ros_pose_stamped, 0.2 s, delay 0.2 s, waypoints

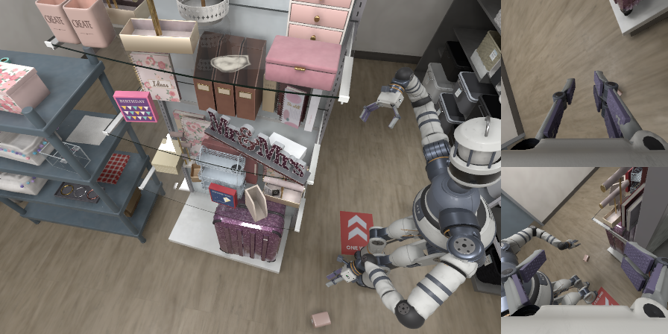R 329 -250 1132, 37 74 -56, 67 -63 -40, 120. L 382 276 570, 53 27 -81, -39 -77 -51, 32. Camera 712 656 1972, 10 -57 -81, -98 -17 0
right_pose: {position: {x: 0.3293, y: -0.2504, z: 1.1318}, orientation: {x: -0.842, y: -0.267, z: -0.324, w: 0.338}}
right_gripper: {position: 0.1200}
left_pose: {position: {x: 0.3819, y: 0.2756, z: 0.5698}, orientation: {x: -0.913, y: 0.267, z: -0.226, w: 0.212}}
left_gripper: {position: 0.0320}

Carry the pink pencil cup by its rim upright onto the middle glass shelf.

right_pose: {position: {x: 0.3294, y: -0.2504, z: 1.1317}, orientation: {x: -0.842, y: -0.268, z: -0.324, w: 0.338}}
left_pose: {position: {x: 0.3256, y: 0.2974, z: 0.4815}, orientation: {x: -0.970, y: 0.048, z: -0.209, w: 0.118}}
